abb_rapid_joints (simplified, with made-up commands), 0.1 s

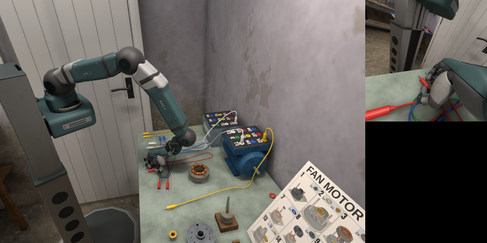R joints 55 68 85 74 -150, 250 -320 5, -37 0 -93, -20 98 8, 10, tips 18 29 106, 18 65 108, 7 43 74. Torso joints 754. Base. Camera -112 -967 657, 56 67 -49, 75 -66 -3
MoveAbsJ [54.7,67.7,85.1,73.5,-150.1], v10, fine, tool0;
g_MoveTo 10.3;
Set_thumb [17.7,28.9,106.4];
Set_index [17.6,65.0,107.9];
Set_middle [6.6,43.4,73.7];
Set_torso [754.3];
Set_base [0.0,0.0,0.0];

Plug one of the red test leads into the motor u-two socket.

MoveAbsJ [54.7,68.5,84.4,73.3,-150.0], v40, fine, tool0;
g_MoveTo 10.6;
Set_thumb [17.3,29.0,106.1];
Set_index [17.6,65.1,107.9];
Set_middle [6.6,43.5,73.8];
